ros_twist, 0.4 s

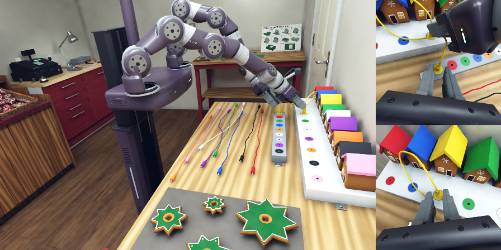R 635 158 941, 65 28 -71, 45 -89 5, 22. L 531 190 929, 65 -30 -70, -43 -90 -1, 22. Base. Camera 543 -915 1359, -36 83 -43, 93 34 -11

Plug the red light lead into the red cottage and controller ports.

right_twist: {linear: {x: -0.035, y: -0.038, z: 0.123}, angular: {x: -0.59, y: 0.08, z: 0.31}}
right_gripper: {position: 0.022}
left_twist: {linear: {x: -0.028, y: 0.020, z: 0.127}, angular: {x: 0.62, y: -0.05, z: -0.29}}
left_gripper: {position: 0.022}
cmd_vel: {linear: {x: 0.000, y: 0.000}, angular: {z: 0.000}}
